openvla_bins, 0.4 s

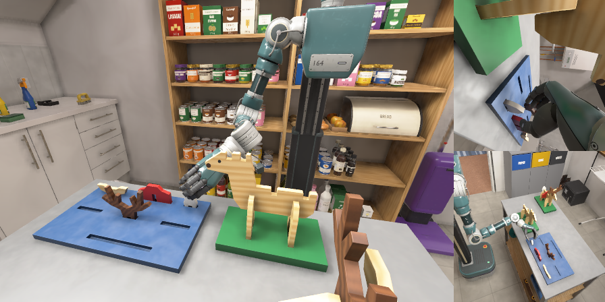R -100 112 598, -73 51 45, -23 43 -87, 35, tips 15 21 124, 21 72 125, 4 71 126, -13 73 121, -27 73 109. Base. Camera 425, 0 -91 -41

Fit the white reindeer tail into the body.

128 136 131 127 126 128 59 128 131 128 128 123 128 128 122 128 128 125 128 128 123 128 128 128 128
